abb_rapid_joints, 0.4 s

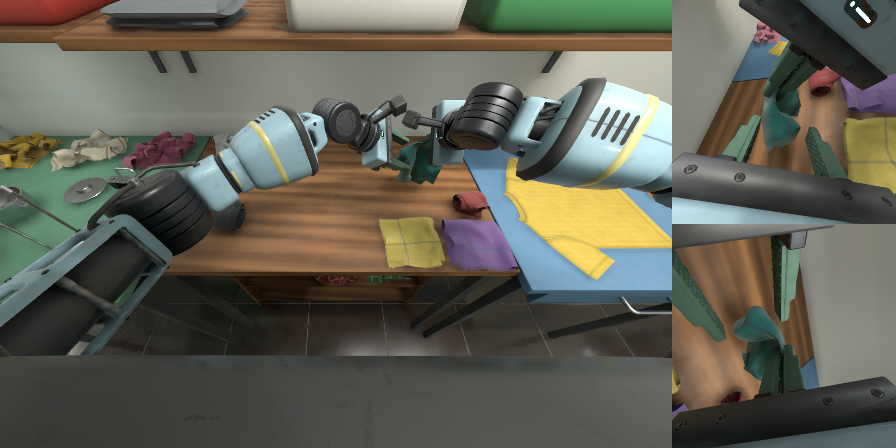R joints 117 44 -90 104 47 -68 -22, 659 -214 952, 72 0 -70, 70 0 72, 2. L joints 103 3 -72 63 85 -43 -53, 644 -161 933, 28 -78 -56, -90 0 -44, 59. Torso joints 379. Base. Head 0 54. Camera 197 0 1271, 58 0 -81, 0 -100 0
T_ROB_R: MoveAbsJ [117.2,44.4,-89.8,104.0,46.6,-68.1,-21.8], vmax, fine, tool0;
T_ROB_R: g_MoveTo 2.4;
T_ROB_L: MoveAbsJ [102.6,2.8,-72.1,62.7,85.0,-43.2,-53.4], vmax, fine, tool0;
T_ROB_L: g_MoveTo 58.5;
Set_torso [379.1];
Set_base [0.0,0.0,0.0];
Set_head [0.1,54.4];

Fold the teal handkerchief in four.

T_ROB_R: g_MoveTo 0.0;
T_ROB_L: MoveAbsJ [102.3,1.7,-72.0,61.0,85.2,-42.8,-54.5], vmax, fine, tool0;
Set_head [0.0,54.3];
